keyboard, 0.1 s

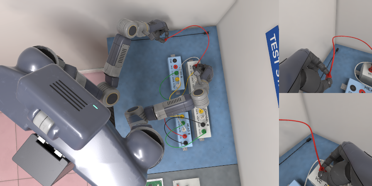R 291 1100 256, -32 77 56, 89 5 44, 1, tips 16 35 125, 16 56 126, 7 45 63, -10 43 56, -22 42 51. L 120 1018 372, 44 84 -32, -61 2 -79, 1, tips 15 -35 124, 16 -59 125, 7 -44 64, -10 -43 57, -21 -41 52. Base. Camera 2012, 0 99 11, 100 0 0

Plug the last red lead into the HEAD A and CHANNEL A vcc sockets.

R> d1 f2 s1 x1 thumb 1 10 -6 index 3 -10 -8 L> x1
